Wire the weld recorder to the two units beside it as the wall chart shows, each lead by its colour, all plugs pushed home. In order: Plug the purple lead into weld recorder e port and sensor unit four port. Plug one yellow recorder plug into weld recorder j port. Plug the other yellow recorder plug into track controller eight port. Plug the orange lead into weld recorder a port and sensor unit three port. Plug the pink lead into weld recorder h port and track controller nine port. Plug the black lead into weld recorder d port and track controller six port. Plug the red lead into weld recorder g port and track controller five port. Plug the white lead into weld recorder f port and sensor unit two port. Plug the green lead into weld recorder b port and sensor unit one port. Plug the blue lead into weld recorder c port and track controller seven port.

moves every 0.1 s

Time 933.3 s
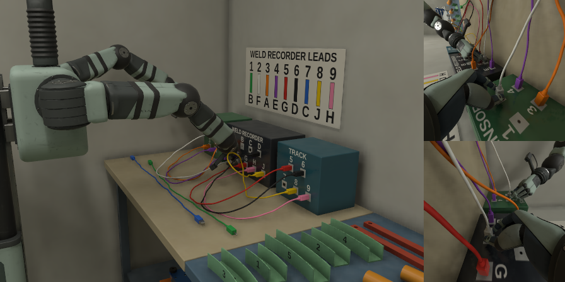C514 R521606598548574546462470588001t514530604i514550606m505538553r491536547e481538506 L499591641550578539462480590000t514468603i514449606m506462553r492464547e414513617

L506499503t504465478
R510499499 L506499502
R508499500 L506499501
hold
hold
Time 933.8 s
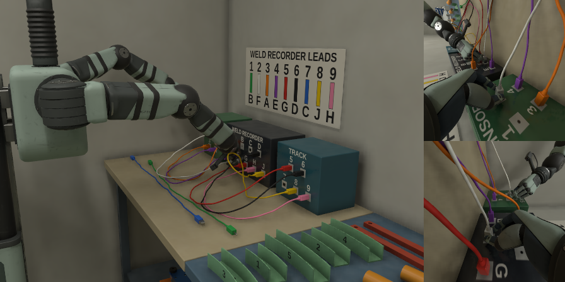C514 R522606598549574546462470588001t513531604i514550606m505538552r491536547e481539506 L499591641550578539462480590000t514468603i514449606m506462553r492464547e415514617

hold
R506499499t501520491i503475489 L505499501t501481492i503524490
R504499499500500500500t500501500i500499500 L503499500t500501500i500501500
R502499499t500499500i500501500 L501499500500500500500i500499500
R499497497 L499498499
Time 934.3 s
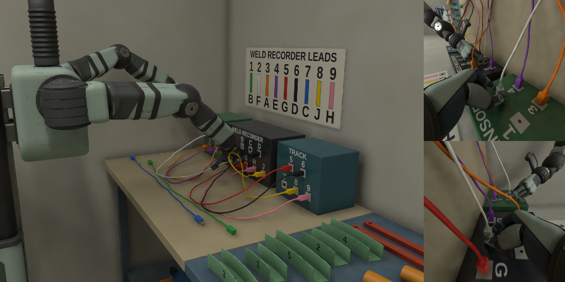C514 R522606598549574546462470588004t514529604i514553607m505538552r491536547e481538506 L499591641550578539462480590003t515471604i514447606m506462553r492464547e414513617

R493490492t500500499i500500499 L493492494t499500499i499500499
R486479486t500499499 L486483489i499499500
R480469482t500495500i499503499m500500501e504459488 L479475485500496499500t500504500i500496500
R477463480t499492500i498506499m500499504r500499504e502456485 L473475484500492499500t499508501i499495500m500501504r500501504
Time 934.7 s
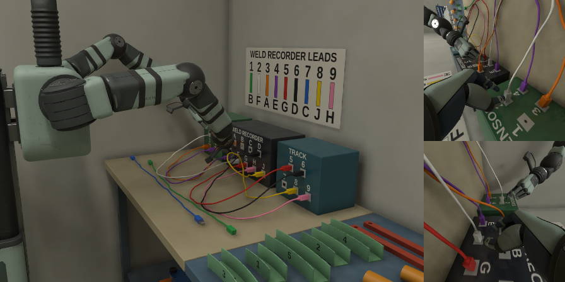C514 R517596593549574546463470588007t514526604i514554606m505538553r491536547e483524502 L493584637549577540458480589007t514473603i513444606m506462553r492464547e409503616

R476460480t499494501m500500505r501498505 L472483486500489499500t499507501i499497499m500501506e475474498
R478461479499502500500i499502500m500500505r501498506 L475492489500486498500m500501506r500501504
R485470474498508501500m500500502r501499504 L478497492499484498500m499500505r500501504
R493480467497513502500i500499500m500500502r500500503 L481498494499484498500r500501504
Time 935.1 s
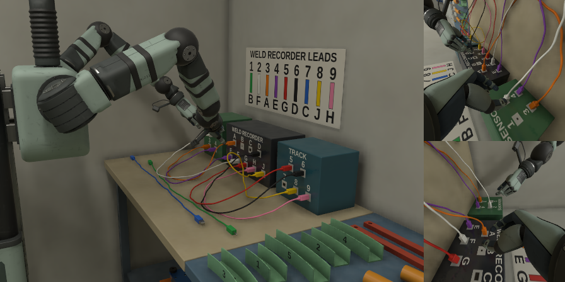C514 R509583584552574542468471590013t513522604i513558606m505537558r492534554e480503495 L483581633543576548442482579012t513478604i513442605m506464560r492465552e398493615

R499489462496516502500m500500502 L483499495500484498500
R503495460496518501500 L485500495500484498500m500500502r500500502
R504499459496518501500m500500502 L486501496500484498500m500500501
R505501459496518501500m500500502 L486502497500484497500
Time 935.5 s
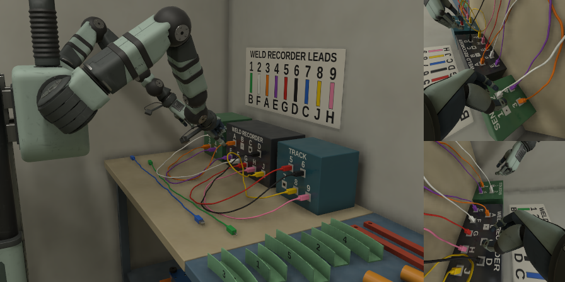C514 R510580564559578522496476597013t513522605i513558605m505537560r492534555e475492488 L476581632531575558422485560013t513478604i512442605m505464562r492466555e394489614

R506502458496518501500 L487502497500484497500
R506502458495518501500m500500502 L487501497499484498500
R506502457495518501500 L487501496499484498500
R507502457496518501500 L487501496500484497500
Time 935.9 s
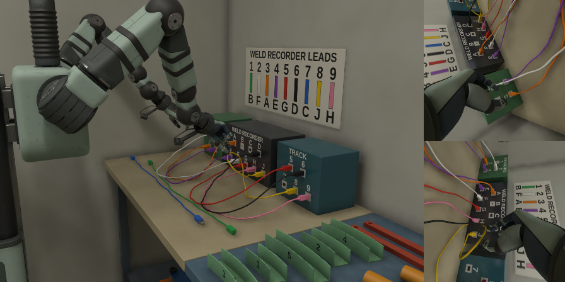C514 R513581545561579501523482596013t513522605i513558605m505537562r492534555e472486485 L469582631518575563409489539013t513478604i512442605m505464562r492466555e393487612

R507502457496518501500 L487501497500484497500e507497495
R507503457495517501500 L488502497500484498500e510497494
R507503457496518501500 L488502497500484498500
R507503457496518501500 L487502497499484498500
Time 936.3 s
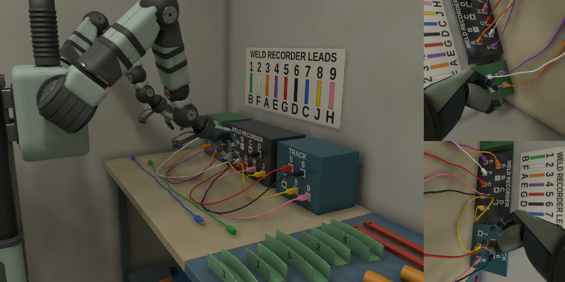C514 R516582528558580483545487589013t513522605i513558605m505537562r492534555e469483485 L464583631507575566402492519013t513478604i512442605m505464562r492466555e397485609

R507503457496518501500 L487502497499484498500
R507503456495518501500e500501502 L487502497500484498500
R507502457496518501500 L487502497500484497500
R507503456496518501500 L486503497500484497500
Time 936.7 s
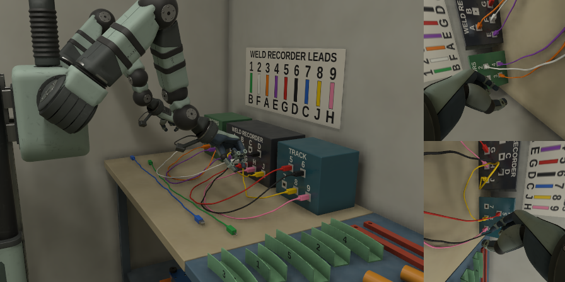C514 R519584506547579462569493572013t513522605i513558605m505537562r492534555e468482486 L458585630492576565400496492013t513478604i512442605m505464562r492466555e404484603

R506506456496518501500 L483509495500484498500
R504510457496517501500 L479517493499485498500
R498518461496514501500 L477524491499488498500
R492526466497512500500 L477528491500491498500
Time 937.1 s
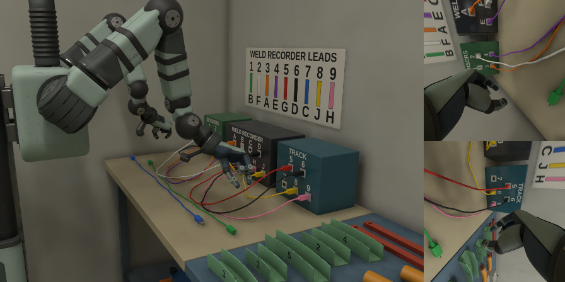C514 R520590488535577447584498554013t513522605i513558605m505537562r492534555e471486487 L448593627481576562404498472013t513478604i512442605m505464562r492466555e416488597

R488531472498509500500 L477530490500494499500
R486532478498506500500 L478529490500495499500
R486529482498505500500 L482525492500496499500
R489523485499504500500 L486520493500497499500
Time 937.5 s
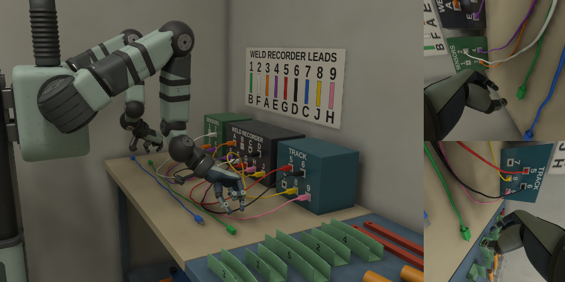C514 R514603479530576442589499546013t513522605i513558605m505537562r492534555e477499496 L440605623478577560406500466013t513478604i512442605m505464562r492466555e430501592

R493512492 L491511495
hold
R498500500
hold
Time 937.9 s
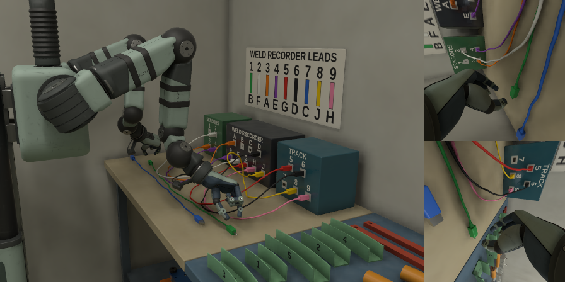C514 R513605478530576442589499545013t513522605i513558605m505537562r492534555e478503498 L439607623478577560406500465013t513478604i512442605m505464562r492466555e434505590

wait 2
R499500500
hold
R498500500
hold
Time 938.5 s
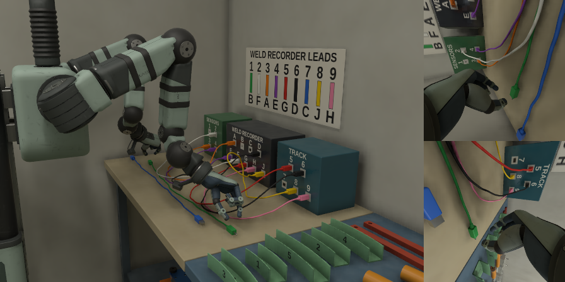C514 R513605478530576442589499545013t513522605i513558605m505537562r492534555e478503498 L439607623478577560406500465013t513478604i512442605m505464562r492466555e434505590

hold
hold
R498509500 L496509500499500500500
R496518500501500499500 L495519500
R497521500 L496522500
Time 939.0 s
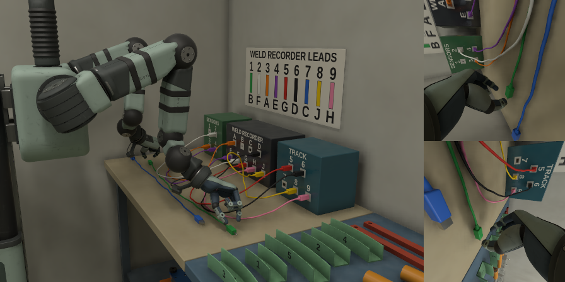C514 R513608478530576442589499545013t513522605i513558605m505537562r492534555e479508501 L438610623477577560406499465013t513478604i512442605m505464562r492466555e435509591

R499518500 L498519500500501500500
R499511499 L499511499
hold
hold
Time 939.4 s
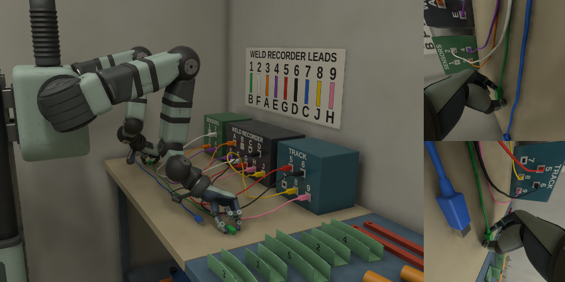C514 R513614478531576443589498545013t512522604i513558605m505537562r492534555e480514503 L437616623478577560406499466013t512478604i512442605m505464562r492466555e437515591

Lt501495499i501506499m500500499r500500499
Rt501502500i500498500 Lt502490498i502511498m500500497r500500497
Rt500505500i500495500 Lt502487497i502514497
Ri500495500 Lt501489497i502511497m500500497
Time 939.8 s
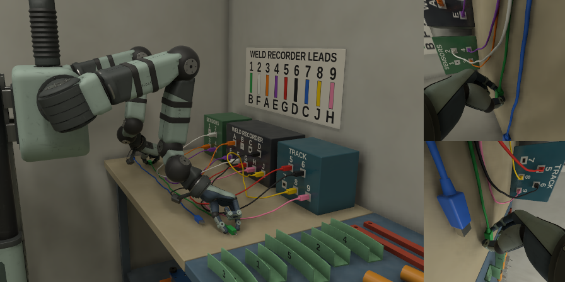C514 R513614478530576443589498545011t512523605i513556606m505537562r492534555e480514503 L437616623478577560406499466003t513472603i513449604m505464559r492466553e437515591

Rt500505500i500494500 Lt501491498i502510497m500500497r500500498
Rt501505500i501494500 Lr500500498
Rt501505500i501494500 Lm500500497r500500498
Rt501502499i501496499 Lt501490497i501511497r500500498
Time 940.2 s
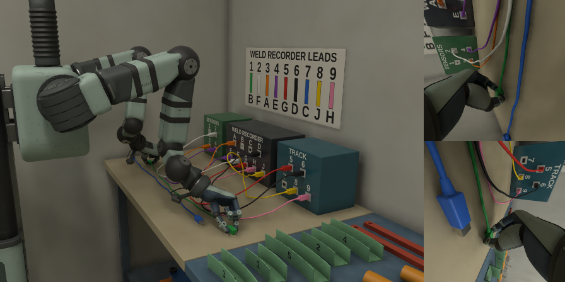C514 R513614478531576443589498545004t512527605i513551606m505537562r492534555e480514503 L437616623478577560406500466002t513471603i514449604m505464556r492466551e437515591

Rt501507498i501492497m500500499r500500499 Lm500500498r500500498
Rt501512496i502487495m500500497r500500497 Lm500499498r500500498
Rt501508497i501492497
R498498500t501507498i501495498m500500497 L499498499
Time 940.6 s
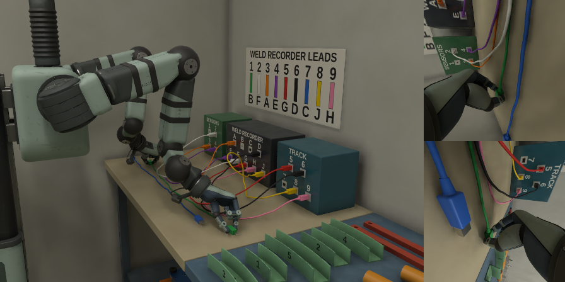C514 R513614478531576443589498545003t512528605i513549605m506537561r492534553e480514503 L438616623478577560406500466002t513471603i513449605m505463554r492466549e437515591

R498488501500499500500m500500497r500500498e499486495 L499489500500501500500t501489497i502512496m500499499r500499499
R498475505500497500500r500500498e495474491 L501479501501503501500t501491498i502510497e487476507
R496466515500493500500i501494498m500500497r500500498 L505476503501508502500t501495499i501505499r500499499
R493463526500488500500 L509478505501512503500t500496499i500504499
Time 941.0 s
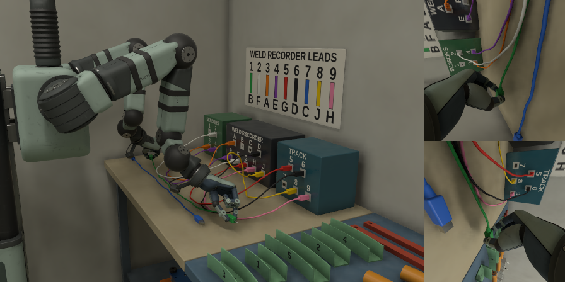C514 R512607480532576444588498548003t512528604i513550605m506537557r492534551e477504500 L439610623479577561405498469003t513471604i513449605m505462553r492465548e432506594

R490464535500485500500 L512479508501515504500t500495498i500505498m500500501r500499500
R488468540500484500500m500500499r500501499 L513480508501517504500t500496499
R486472543500484500500 L514480507502517503500t501495498r500500501
R486476544500484500500 L514482507502517504500t501493498i501507498
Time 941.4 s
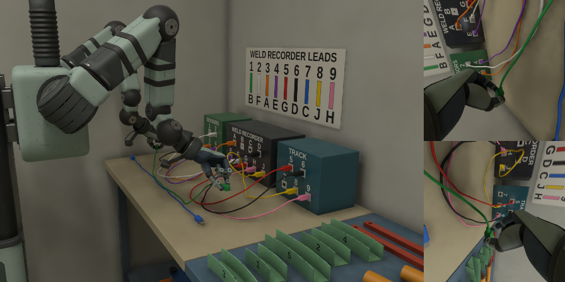C514 R508591499545576453573499568003t512528604i513550605m506537555r492535549e466489499 L445601627492574566400494495004t513472604i513449605m505462554r492464548e414492604

R486480544500483500500 L515484507502518504500t501492498i501508498r500500499
R486482545500482500500e489485492 L515485507501518504500t501490497i501509497m500500499
R486484546500482500500e493488491 L513487507501517504500t501489497i502511497
R487485546500482500500e496491492 L513488507502517503500t501488496i502512496
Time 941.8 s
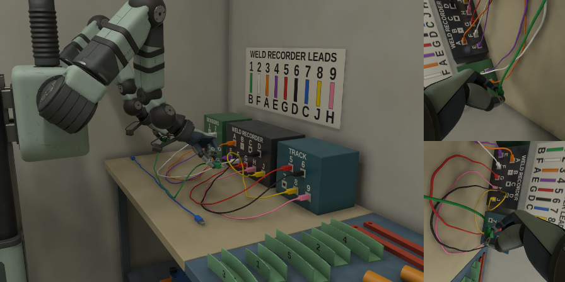C514 R503584517555576464555499583003t512528604i513550605m506537555r492535549e460481497 L452595631503573568402488517003t513471604i513449605m505462553r492464547e400488610

R487488547501482500500 L513489508502517503500
R488490546501482501500 L513490508502517504500t501487496i502513495
R490492545500482501500i501493498r500501499 L513490508502518504500
R493493544500481500500 L513490507501517504500t501490497i502511497e492502504
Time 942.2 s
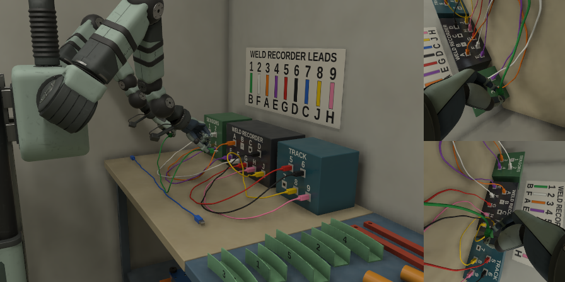C514 R497579541563576482528500596003t512528604i513550605m506537555r492535549e459480495 L459590635519572567412482545002t513471604i513449605m505462553r492464547e394487612

R496496543501481500500i501494498 L513490507501517504500t501488496i502512496
R501497542501481500500t501508498i501493498m500500499 L514488508502516503500t501489496i502511496
R506499541500481500500t501509497i501491497r500500499 L517482510501514503500t501494498i501507498
R511500538500481500500t501511497i501490497m500500498 L518478510501512503500t501495498i501505498m500500501r500500501
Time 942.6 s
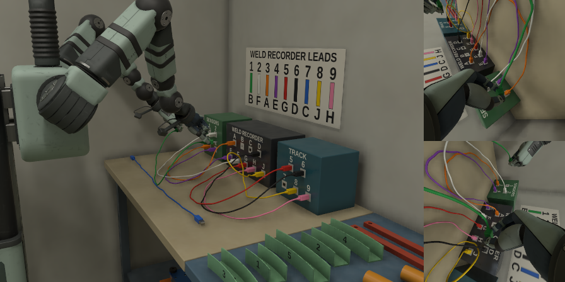C514 R498578561565576500499501600003t512528604i513550605m506537555r492536548e465484494 L466585639531572562426477564003t513471604i513449605m505462553r492464547e393487612

R515502537501481500500t502512496i502488496 L518484509501514503500t501495499
R518504536501481500500t502513496i502487496 L518494509501516503500
R522507535500482500500t502514495i502486495 L519503510502516503500t500494498i500506498m500500501
R524510534500484500500 L520510511502515503500
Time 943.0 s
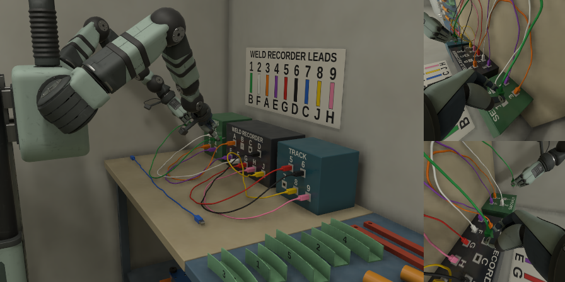C514 R506580578563576518472501596002t512528604i513550605m506537553r492536547e473494496 L475581644541573555444472578003t513472604i513449605m505462554r492464548e397490613

R524515527501487500500 L521516511501512503500
R524519519501490499500r500501499 L522519510501509502500t501492498i501508498
R522519512500494499500 L520518509501506501500t501491497i501509497m500500499
R517516507500496500500 L516515506500503500500t501495499i501506499
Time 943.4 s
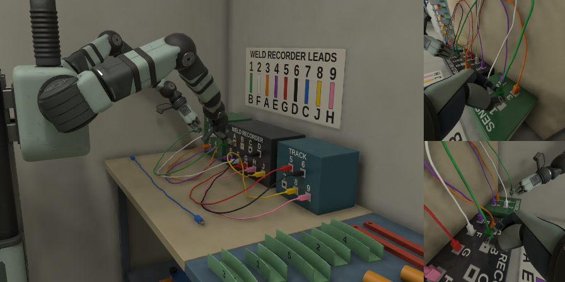C514 R517588589560576527457502590002t512529604i513550605m506537553r492537547e478508502 L484590649546574550457470585003t513471604i513449605m505462554r492464548e407502616

R509509503t501511497i502488496 L508508503m500501500
Rt501507498i501493497 Lm500500501
Rt501505498i501494498r500499501
Rt501506498m500500501 Lm500500501r500500501
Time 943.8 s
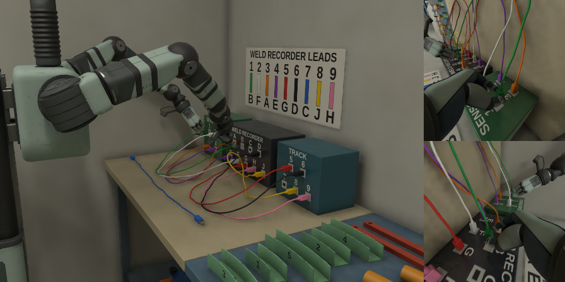C514 R519590590559576528456501590003t512528604i513550605m506537553r492536547e479512503 L487592650547574549458470585003t513472604i513449605m505463554r492464548e409506617

hold
Rr500500501
R500500498
R500499498
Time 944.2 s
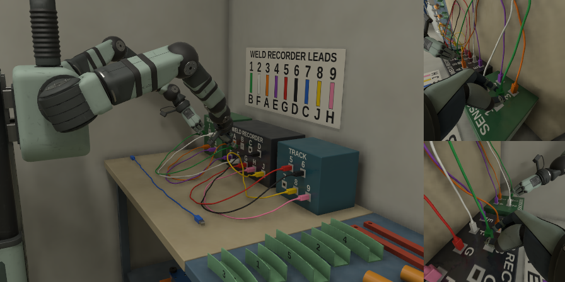C514 R519590590559576528456501590003t513528604i513550605m506537554r492536548e479512503 L487592650547574549457470585003t513472604i513449605m505463554r492464549e409506617

hold
hold
hold
R501499498500500501500 L501498499499501502500
R501499498499500503500 L503497499498502504500
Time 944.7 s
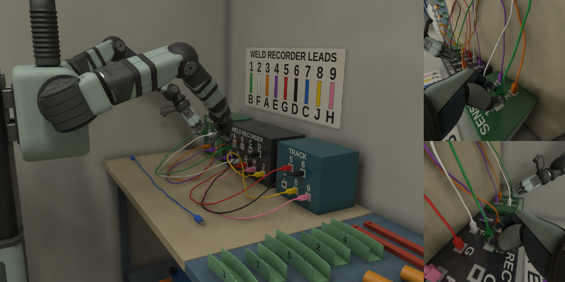C514 R519590590558576528456501590003t513528604i513550605m506537554r492536548e479512502 L487592650546574548458470586003t513472604i513449605m505463554r492464549e409506617

R502499499499500503500 L503497498498502505500
R502499499499500503500 L503497498498501505500
R501499499 L503498499
R502499500 L503499500
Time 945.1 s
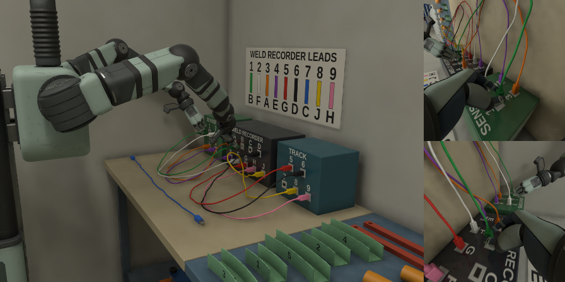C514 R521590590555579527456501590003t513528604i513550605m506537554r492536548e479513502 L488591650542579545462470587003t513472604i513449605m505463554r492464549e412508616

R502499501 L502499500
R503499500 L503498500
R504499499 L503498500
R505498499 L504498500
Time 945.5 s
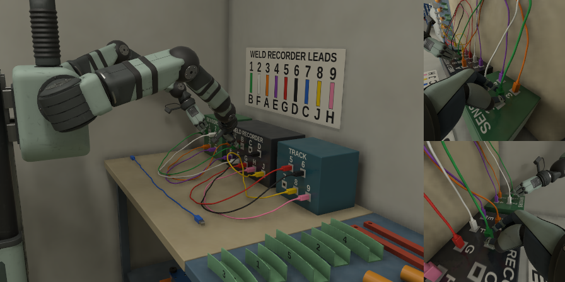C514 R522590591555579527456501590003t513528604i513550605m506537554r492536548e480515503 L490591651542579545462470587003t514472604i513449605m505463554r492464549e413509616

L503499500t499494498
Rt500508498i501492498 Lt499493498i501507498
R502500499t500509498i502491497 Lt498492497i501509497m500500499r500500499
Rt500510497i502489496m500500499r500500499 Lt498490497i501510496
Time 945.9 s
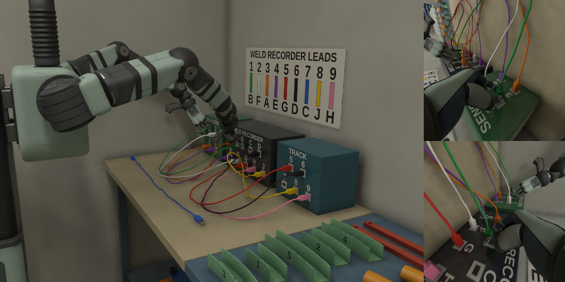C514 R522590591555579527456501590003t513528604i514550605m506537554r492536548e480515503 L490591651542579545462470587003t514471604i513449605m506463554r492464549e413510616

Rt500511497i502488496 Lt499489497i502511496m500499499
Rt500513495i501487495 Lt499488496i502512496r500500499
Rt501517494i502484494 Lt500484494i503516494
R504499499t503528486i505473485m500500501r500500501 L503499501t502473487i505527486m500500501
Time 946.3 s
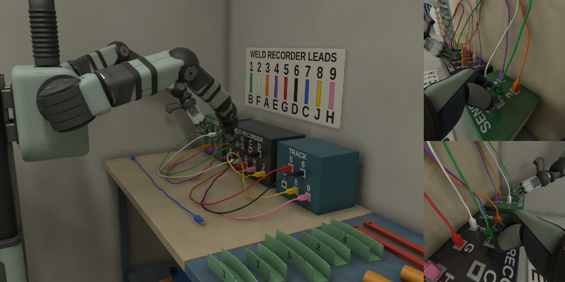C514 R522590591555579527456501590002t513528604i513549605m506537553r492536547e480515503 L490591651542579545462470587002t514471604i514449605m506462553r492464547e413510616

R506499500500500500500t505537477i508464475 L505499503t504463478i508536476
R508499500t505537477i508464475m500501500r499500500 L506499503t504464477m500501500
R509500500r500500499 L506498503t504464477i508536475m500500499
R510499500t505536478i508463474 L507498503t504465478i508537475
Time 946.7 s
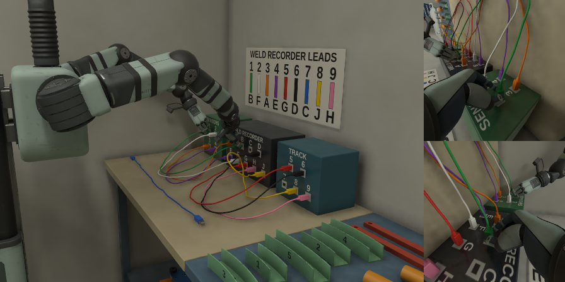C514 R524590591554580527455500589001t513530603i514550605m506538553r491536548e480517504 L491591653542579545462470588000t514468603i513449605m506463554r492464547e414513617

R510499500 L507498504
R511499499 L508498504
R512499499 L508499504
R512499498 L506500504
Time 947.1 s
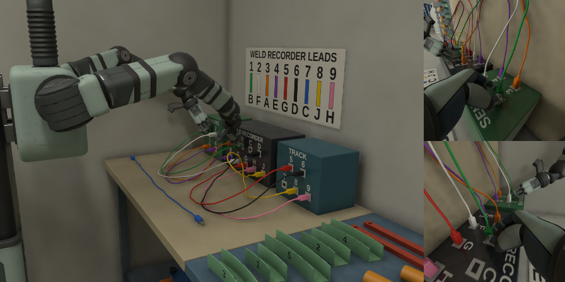C514 R524590592554580527455500589001t514531603i514550605m506538553r492536547e480519504 L492591653542579545462470588000t514468603i514449605m506462553r492464547e415515617

R511500498
R509500499t503534479 L505499503
R508499501 L506499502
hold
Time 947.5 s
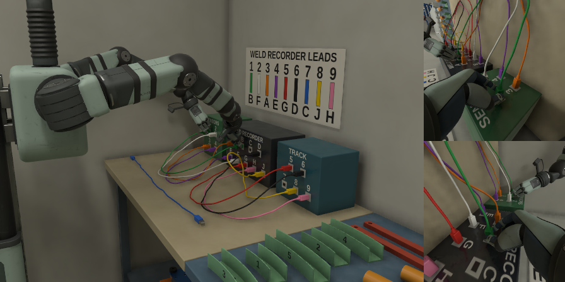C514 R525590592554580527455500589001t514531603i514551605m506538553r492536547e480519504 L492591653542579545462470588000t514468603i514448605m506462553r492464547e415515617

R507499500 Lt503467479i508539473
hold
hold
R506499499t501520491i504475488 L504499501t501480491i504524489
R504499499t500502499i500497499 L503499500t500498499i500502499
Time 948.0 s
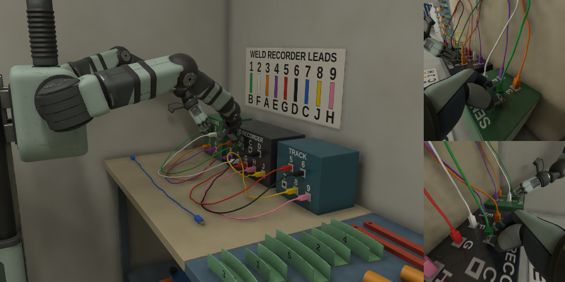C514 R525590592554580527455500589001t514531603i514551605m506538553r492536547e480519504 L492591653542579545462470588001t514469603i513449605m506462553r492464547e415515617

R502499499500500500500t500499500i500501500 L501499500500500500500t500500499i500499500
R499497498 L499497499t500500499
R493490495i500500499 L494489493t499500500i500499500
R486480490t500499500i500500499 L487479487t499500500
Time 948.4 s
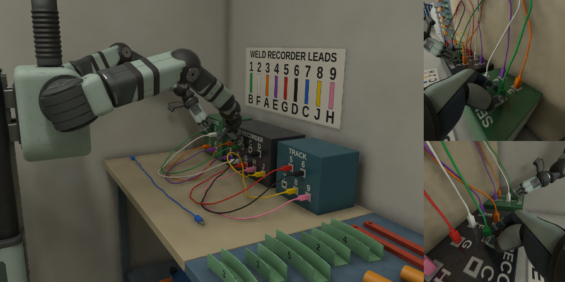C514 R524588591554580527455501589004t514529603i514554605m506538553r492536547e480516503 L492589652542579545462470588004t514471603i513446605m506462553r492464547e414511616

R479474481500504500500t500496500i500503500e497467485 L477474483501495499500t500503500i500496500
R475475473500509500500t499491500i499507500m500499504r500499504e494463482 L470476482500489498500t499510501i500493500m500501504r500501504e476461493
R478483469500514499500t499488501i499510500m500500505e491466484 L469484486500485497500t499513501i500490500m500500505e474469495
R483493468500517499500t499489501i499509500m500500505r500499504 L471494492500483496500t499512501m500500505r500501505
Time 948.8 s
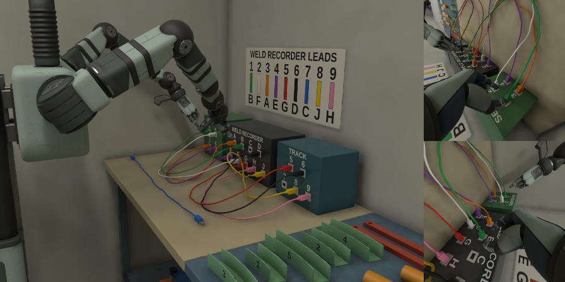C514 R515579579559579518470500595017t513520604i513561605m506538557r492535550e477499496 L479581646536577552446472580017t513480604i513438605m506463557r492465551e403494613

R489500468499518500500i500505500m499500505r500499504 L475500496500482496500i499496500m500500505r500501504
R493502468499517500500r500499504 L479502498500482497500m500501504r500501504
R494502466500517499500t500498500m500499503 L480502498500482497500m500501503
R495502465500518499500r500500502 L479502497500482496500
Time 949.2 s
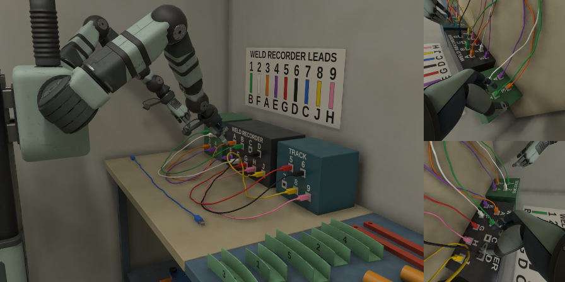C514 R512580565562579502496500600023t513515604i513564605m505537562r492534555e473491492 L470582646525576560425476562023t513485604i512435605m506464562r492466555e396488612

R495503466499518499500 L480503497500482496500
R496504466499518499500 L480504499500482496500
R497505466499518500500 L481504500500482496500
R497505467499518500500 L482504500500482496500
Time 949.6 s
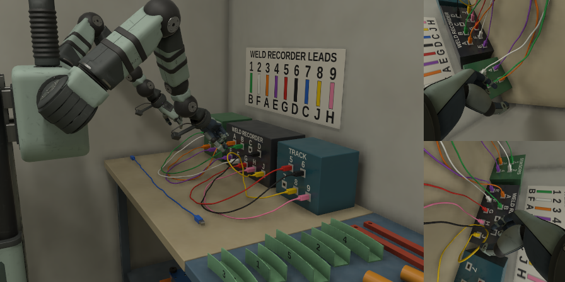C514 R510582550561578485523501597024t513514604i513564605m506537562r492534555e469487492 L461584646512575565410481539023t513486604i512435605m506464562r492466555e392486611

R497505467499518499500 L482503499500482496500m500500501
R497505466500518499500 L481503499500482496500
R497504466500518499500e496501508 L481504499501482496500
R498504466500519499500 L482504499501482496500
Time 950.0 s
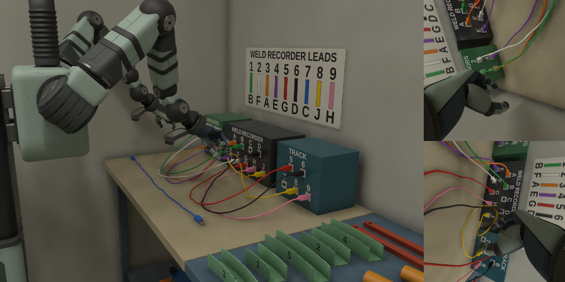C514 R509584535555577469548500588024t513514604i513564605m506537562r492534555e466486495 L452586646498574567402487512023t513486604i512435605m506464563r492466555e392484610

R498505466499519499500 L482504499500482496500
R498505465499518500500 L482504499500482496500
R497505465500518500500 L481504500500482497500
R496506465500518499500 L481504500500482496500e513502497
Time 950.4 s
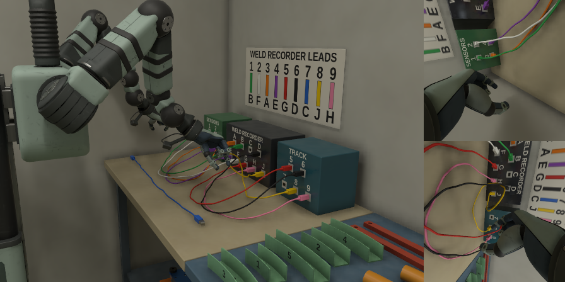C514 R508586520545577455570500571024t513514604i513564605m506537562r492534555e464487499 L444588647484575564401492485023t513486604i512435605m506464563r492466555e396484608

R494509464499518499500 L479506498500482496500
R490512464499517499500 L476510497500483496500
R484518467500514499500 L472517493500485497500
R479523470500511500500 L468523490500487497500
